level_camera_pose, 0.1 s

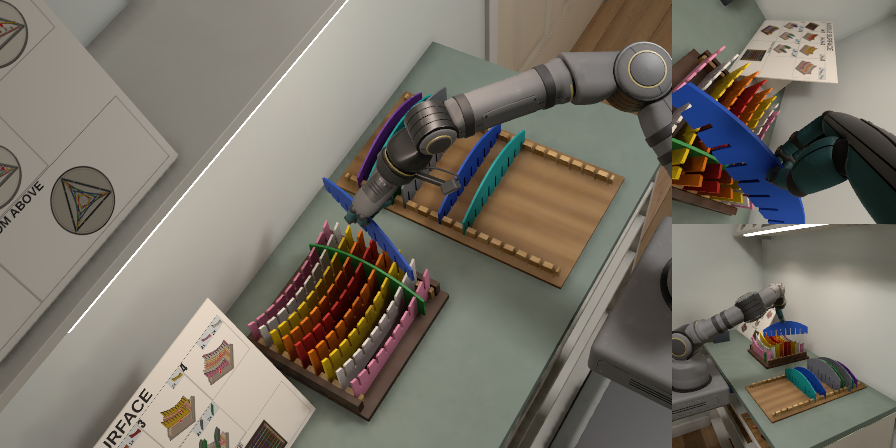R -117 1223 822, -19 95 26, -80 0 -60, 0, tips 12 32 104, 17 44 105, 4 45 105. Base. Camera 1453, -11 83 55, 99 14 0
R471806456481595526420500440000t500500500i500500500m500500500 B500500500

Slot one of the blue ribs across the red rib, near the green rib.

R465806448477595522431500427000t502511496i500492497m500496498
